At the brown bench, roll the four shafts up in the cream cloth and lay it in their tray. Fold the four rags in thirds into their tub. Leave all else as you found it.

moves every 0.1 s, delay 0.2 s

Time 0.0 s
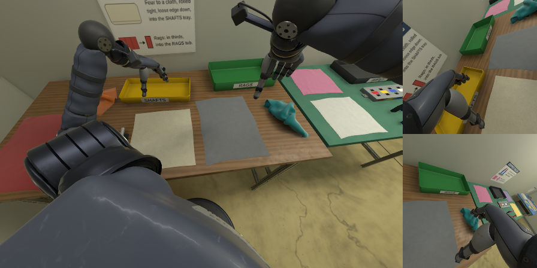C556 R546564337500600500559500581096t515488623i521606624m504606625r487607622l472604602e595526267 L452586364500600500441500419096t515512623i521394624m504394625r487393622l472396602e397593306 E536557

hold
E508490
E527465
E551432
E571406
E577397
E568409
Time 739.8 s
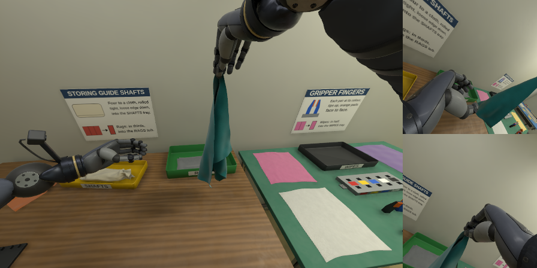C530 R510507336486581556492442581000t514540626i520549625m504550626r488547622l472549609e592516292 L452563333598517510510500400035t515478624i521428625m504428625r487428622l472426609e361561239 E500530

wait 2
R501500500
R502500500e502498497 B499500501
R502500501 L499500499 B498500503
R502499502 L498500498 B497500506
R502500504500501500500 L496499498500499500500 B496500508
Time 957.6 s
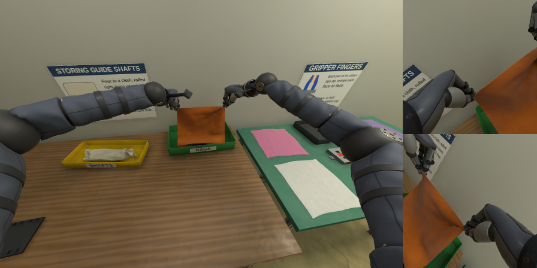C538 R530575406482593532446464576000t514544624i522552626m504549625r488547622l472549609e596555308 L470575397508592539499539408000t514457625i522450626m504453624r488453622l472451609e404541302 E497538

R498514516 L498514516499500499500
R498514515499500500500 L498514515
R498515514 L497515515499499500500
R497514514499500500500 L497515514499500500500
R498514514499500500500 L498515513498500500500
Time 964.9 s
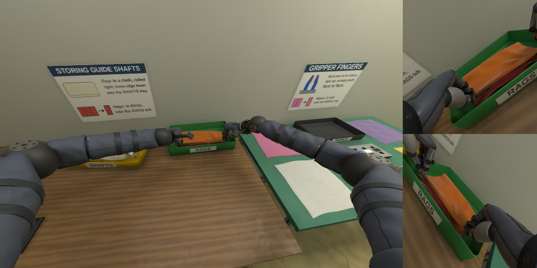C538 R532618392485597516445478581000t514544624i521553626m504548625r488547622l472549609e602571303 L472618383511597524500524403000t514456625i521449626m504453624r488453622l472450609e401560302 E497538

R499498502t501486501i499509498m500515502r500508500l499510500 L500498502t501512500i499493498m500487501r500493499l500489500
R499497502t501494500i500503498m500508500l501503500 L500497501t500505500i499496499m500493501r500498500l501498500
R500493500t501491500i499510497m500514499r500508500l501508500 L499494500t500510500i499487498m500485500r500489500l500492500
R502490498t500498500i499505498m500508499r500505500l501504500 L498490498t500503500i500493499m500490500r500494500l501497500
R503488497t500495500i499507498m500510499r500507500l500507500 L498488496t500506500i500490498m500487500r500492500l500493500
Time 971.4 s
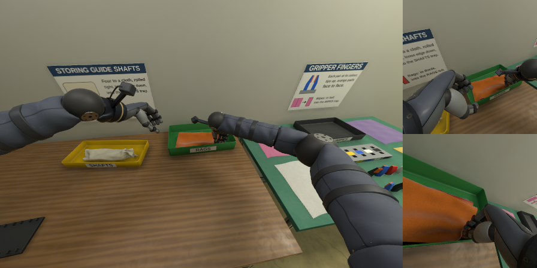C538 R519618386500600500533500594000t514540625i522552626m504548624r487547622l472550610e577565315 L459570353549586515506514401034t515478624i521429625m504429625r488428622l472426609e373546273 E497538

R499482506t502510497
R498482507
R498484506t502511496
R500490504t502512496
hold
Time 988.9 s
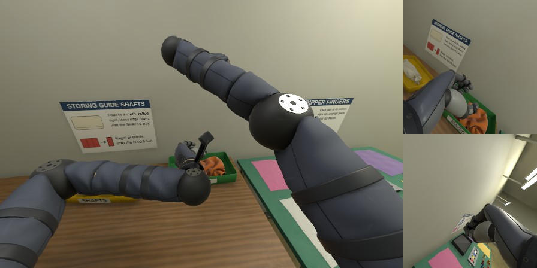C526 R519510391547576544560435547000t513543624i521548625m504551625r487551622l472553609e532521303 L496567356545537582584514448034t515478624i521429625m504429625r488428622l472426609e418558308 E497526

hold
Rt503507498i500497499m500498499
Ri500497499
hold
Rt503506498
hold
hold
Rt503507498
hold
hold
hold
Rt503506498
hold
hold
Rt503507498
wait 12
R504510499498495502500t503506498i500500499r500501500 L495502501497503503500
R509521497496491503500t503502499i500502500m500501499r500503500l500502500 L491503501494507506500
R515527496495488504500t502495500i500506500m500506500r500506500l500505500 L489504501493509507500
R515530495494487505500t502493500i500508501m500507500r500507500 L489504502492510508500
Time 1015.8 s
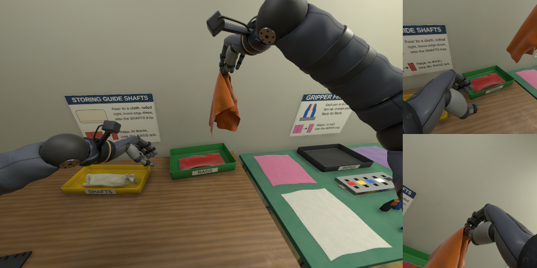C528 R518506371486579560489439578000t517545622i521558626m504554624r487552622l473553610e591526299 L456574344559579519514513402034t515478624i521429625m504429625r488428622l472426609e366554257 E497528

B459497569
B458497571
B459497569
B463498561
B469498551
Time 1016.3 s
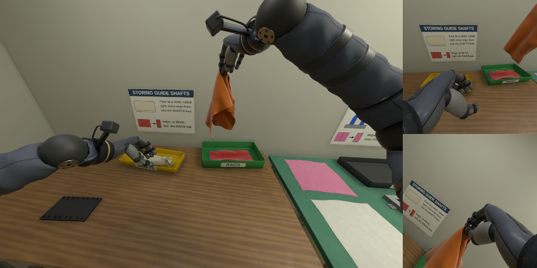C528 R518506371486579560489439578000t517545622i521558626m504554624r487552622l473553610e591526300 L456573344560578520514514402034t515478624i521429625m504429625r488428622l472426609e366555257 E497528

R502501502 B477499538
L502501503 B486499523
hold
R504502503 L503501503
hold
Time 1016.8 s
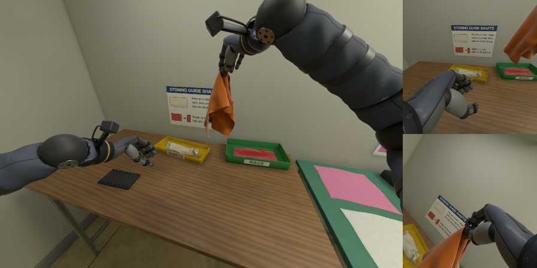C528 R518505371486579560489438578000t517545622i521558626m504554624r487552622l473553610e593526301 L456573344560578520514514402034t515478624i521429625m504429625r488428622l472426609e367555263 E497528

hold
hold
L499500499
hold
hold
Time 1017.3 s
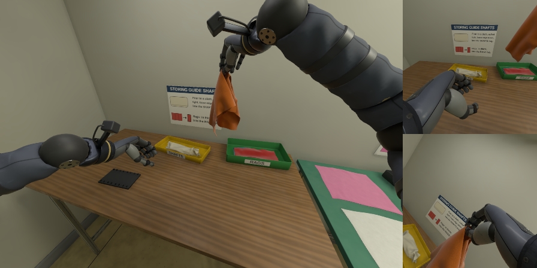C528 R519506370486579560489438578000t517545622i521558626m504554624r487552622l473553610e593526300 L456573344560578520514514402034t515478624i521429625m504429625r488428622l472426609e367555263 E497528

hold
hold
hold
hold
hold
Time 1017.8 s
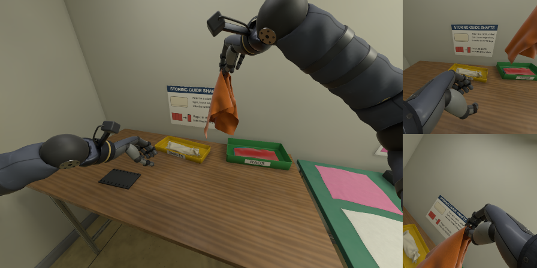C528 R519506370486579560489438578000t517545622i521558626m504554624r487552622l473553610e593526300 L456573344560578520514514402034t515478624i521429625m504429625r488428622l472426609e367555263 E497528

hold
hold
hold
hold
hold
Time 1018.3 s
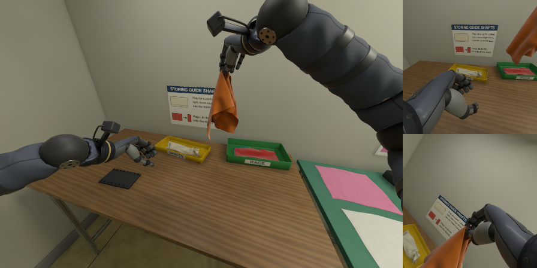C528 R519506370486579560489438578000t517545622i521558626m504554624r487552622l473553610e593526300 L456573344560578520514514402034t515478624i521429625m504429625r488428622l472426609e367555263 E497528

hold
hold
hold
hold
hold
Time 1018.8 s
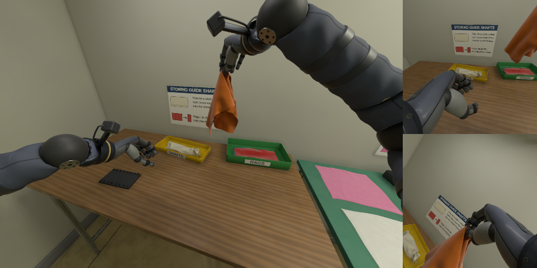C528 R519506370486579560489438578000t517545622i521558626m504554624r487552622l473553610e593526300 L456573344560578520514514402034t515478624i521429625m504429625r488428622l472426609e367555263 E497528

hold
hold
hold
hold
hold
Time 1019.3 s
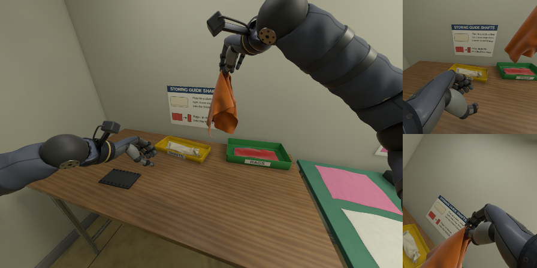C528 R519506370486579560489438578000t517545622i521558626m504554624r487552622l473553610e593526300 L456573344560578520514514402034t515478624i521429625m504429625r488428622l472426609e367555263 E497528

hold
hold
hold
hold
hold
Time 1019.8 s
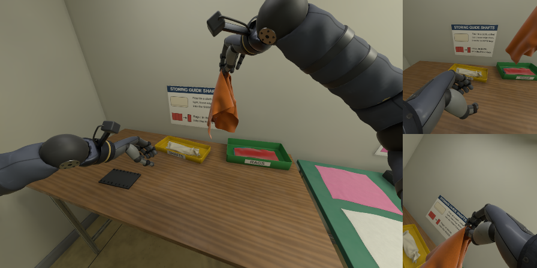C528 R519506370486579560489438578000t517545622i521558626m504554624r487552622l473553610e593526300 L456573344560578520514514402034t515478624i521429625m504429625r488428622l472426609e367555263 E497528

hold
hold
hold
hold
hold
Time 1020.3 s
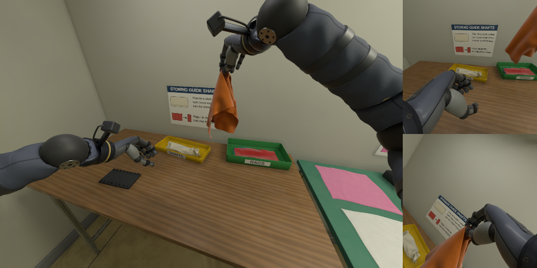C528 R519506370486579560489438578000t517545622i521558626m504554624r487552622l473553610e593526300 L456573344560578520514514402034t515478624i521429625m504429625r488428622l472426609e367555263 E497528

hold
hold
hold
hold
hold
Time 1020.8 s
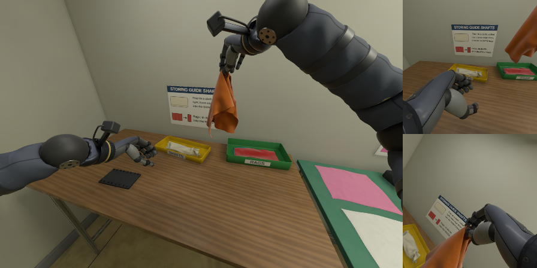C528 R519506370486579560489438578000t517545622i521558626m504554624r487552622l473553610e593526300 L456573344560578520514514402034t515478624i521429625m504429625r488428622l472426609e367555263 E497528

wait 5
L506500501501503506500
L513500502503507513500
L516500503504508515500
L516500503503508515500
L516500502503508515500
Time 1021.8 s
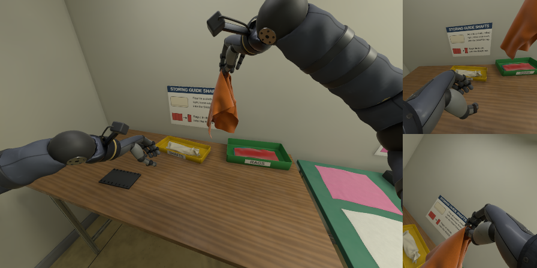C528 R519506370486579560489438578000t517545622i521558626m504554624r487552622l473553610e593526300 L460574345549585518504519402034t515478624i521429625m504429625r488428622l472426609e370553268 E497528

L515500502504508515500
L515500502504507515500
L516501502503507516500
L516501502503508516500
L516501502504508515500e518485517
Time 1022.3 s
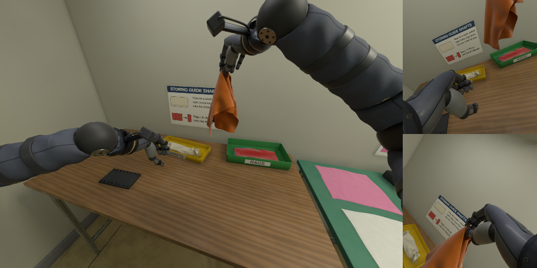C528 R519506370486579560489438578000t517545622i521558626m504554624r487552622l473553610e593526300 L468574346526595518484523404034t515478624i521429625m504429625r488428622l472426609e378547280 E497528

L515501502504508515500
L515500502504508515500
L515501502503508515500
L516501501503508515500
L516501502503508515500
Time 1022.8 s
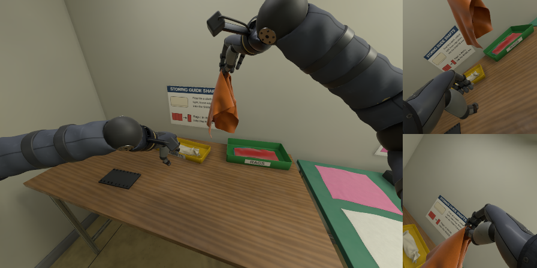C528 R519506370486579560489438578000t517545622i521558626m504554624r487552622l473553610e593526300 L475575348502597523464522409034t515478624i521429625m504429625r488428622l472426609e388541289 E497528

L515501501504507515500
L515501501507507513500
L514501501510508511500
L513502501511508510500
L513501500511507509500
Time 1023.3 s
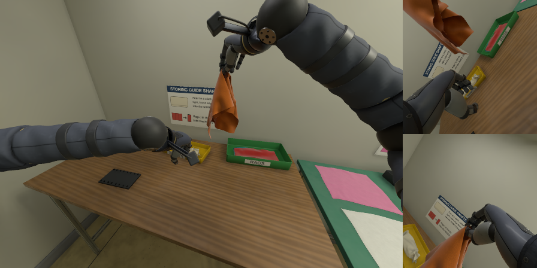C528 R519506370486579560489438578000t517545622i521558626m504554624r487552622l473553610e593526300 L482576349481592534446520418034t515478624i521429625m504429625r488428622l472426609e398536295 E497528

L514501500510507509500e514493506
L513501501510507510500e514494506
L513501501511507510500e513495506
L513501501511508510500e514497506
L513502501511508510500e512496505
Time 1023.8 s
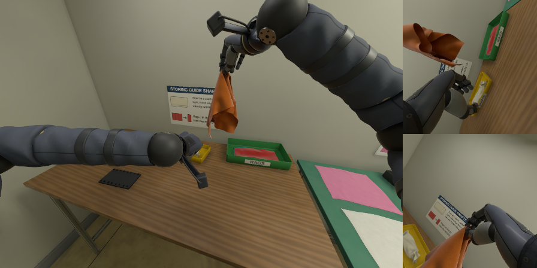C528 R519506370486579560489438578000t517545622i521558626m504554624r487552622l473553610e593526300 L488576350472581552434523429034t515478624i521429625m504429625r488428622l472426609e404533298 E497528

L513502501511507509500
L513501501510507509500
L512502502510507510500
L512502502511508510500
L512502502511508510500
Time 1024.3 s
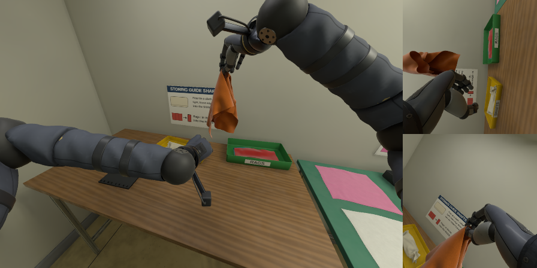C528 R519506370486579560489438578000t517545622i521558626m504554624r487552622l473553610e593526300 L495576352468561572420523445034t515478624i521429625m504429625r488428622l472426609e413532301 E497528

L511501502510507510500
L510501503511507509500
L510501504513506507500
L509501505514504505500e512503505
L509500506515503504500e513505506
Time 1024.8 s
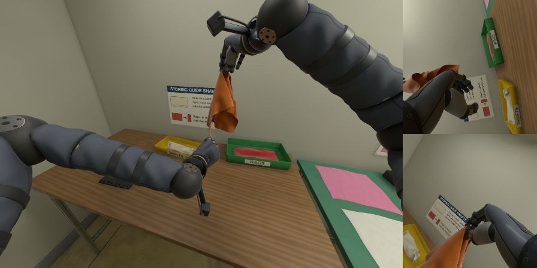C528 R519506370486579560489438578000t517545622i521558626m504554624r487552622l473553610e593526300 L501576354469538587410518461034t515478624i521429625m504429625r488428622l472426609e418532304 E497528

L508499506516503503500e511506506
L508500507515504503500
L507499507515504504500
L507499507516503504500e507515506
L507499507516503504500e503523507
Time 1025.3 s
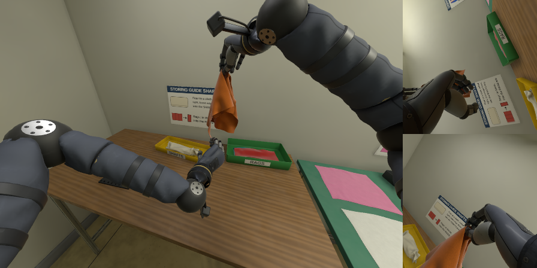C528 R519506370486579560489438578000t517545622i521558626m504554624r487552622l473553610e593526300 L506574358474511596406521472034t515478624i521429625m504429625r488428622l472426609e424536306 E497528

L508501508515503504500e501526507
L507499508515503503500e500524505
L507500508515504503500e499525504
L507499507515504504500e498524503
L504499505510502503500e500516502
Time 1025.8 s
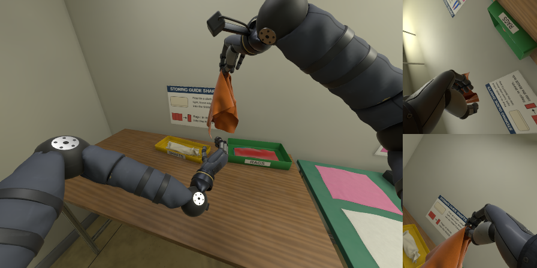C528 R519506370486579560489438578000t517545622i521558626m504554624r487552622l473553610e593526300 L510573362480482596404522484034t515478624i521429625m504429625r488428622l472426609e425548310 E497528

hold
hold
hold
hold
hold
hold
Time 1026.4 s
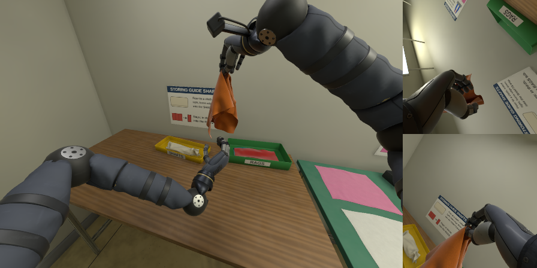C528 R519506370486579560489438578000t517545622i521558626m504554624r487552622l473553610e593526300 L512573363482473594403521487034t515478624i521429625m504429625r488428622l472426609e425553310 E497528

hold
hold
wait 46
L498496508
L496492516
L495489520
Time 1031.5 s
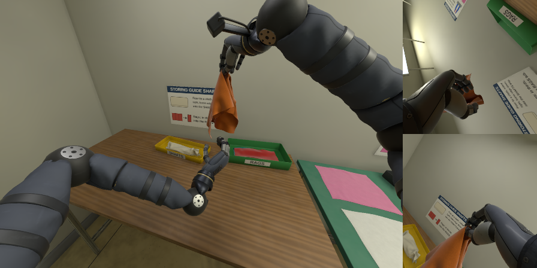C528 R519506370486579560489438578000t517545622i521558626m504554624r487552622l473553610e593526300 L512573363482473595403521487034t515478624i521429625m504429625r488428622l472426609e425552310 E497528

L496490519e496491498
L497494512
hold
hold
hold
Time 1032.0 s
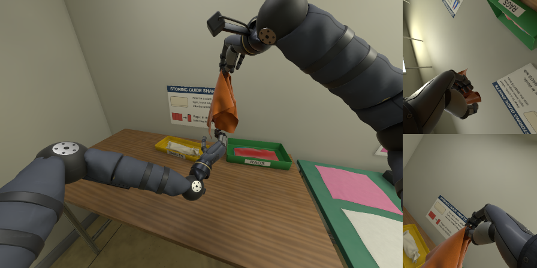C528 R519506370486579560489438578000t517545622i521558626m504554624r487552622l473553610e593526300 L510568372482473595403521487034t515478624i521429625m504429625r488428622l472426609e424549309 E497528

hold
hold
hold
hold
hold
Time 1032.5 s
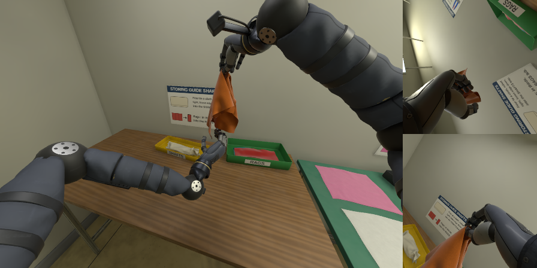C528 R519506370486579560489438578000t517545622i521558626m504554624r487552622l473553610e593526300 L510568371482473595403521487034t515478624i521429625m504429625r488428622l472426609e424549309 E497528

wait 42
L500499501t500496500i500504500m500504500r500505500l500505500
Lt500492500i500508500m500509500r500509500l500509500
Lt500498500i499500500m500499500r500505500l500505500
L500500500t501493499i500503500m500501500r500504500l500504500
Lt500497500i500504500m500504500r500503500l500503500
Li500504500m500505500
Lt500498501i500504500m500505500
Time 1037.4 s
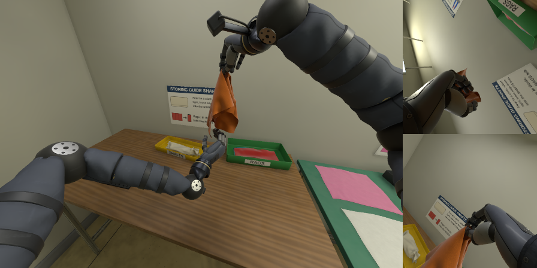C528 R519506370486579560489438578000t517545622i521558626m504554624r487552622l473553610e593526300 L510568372482473595403521487021t515470624i521435625m504434625r488436622l472435609e424549309 E497528

Lt500498500m500501500
Lt501491498i500505499m500502499
Lt500496500i500504500m500505500r500504500l500504500
Lm500504500
Lt499503501i500499501m500499501
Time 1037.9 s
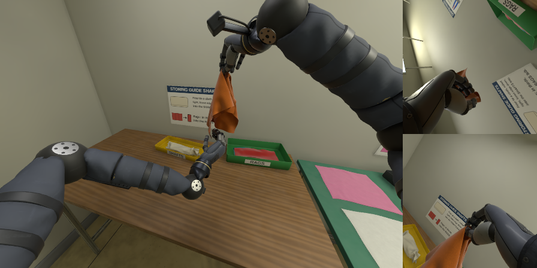C528 R519506370486579560489438578000t517545622i521558626m504554624r487552622l473553610e593526300 L510568372482473595403521487008t516464623i521441625m504439625r488439622l472437609e424549309 E497528

Lt500496499i500503499m500500499
Lt499498500i500503500m500503500r500503500l501504500
Lt500497500i500505500m500505500r500505500l501506500
Lt500498501r500505500l500506500
Lt500497500i500505500m500505500r500505500l500506500
Lt500496500i500505500m500505500r500505500l500506500
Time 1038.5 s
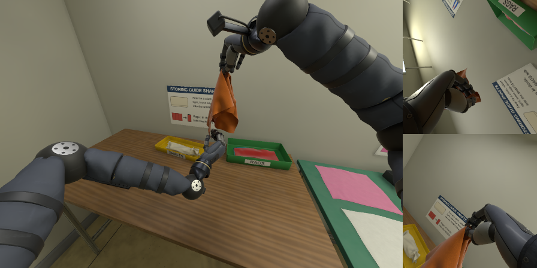C528 R519506370486579560489438578000t517545622i521558626m504554624r487552622l473553610e593526300 L510568372482473595403521487003t515462624i521445626m504444625r488445622l473444610e424549309 E497528

Lt500495500i500506499m500505500r500505500
Lt500494500i500506498m500505500r500504500
Lt500492499m500505499
Lt501490497i499507498m500502499
Lt502484494i499510496m500504497
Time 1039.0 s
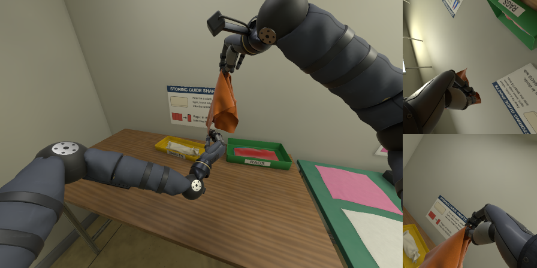C528 R519506370486579560489438578000t517545622i521558626m504554624r487552622l473553610e593526300 L510568372482473595403521487000t515461626i522448626m504450626r487452622l472451610e424549309 E497528

Lt502478491i498513495m501505497
hold
hold
hold
Lm500506497
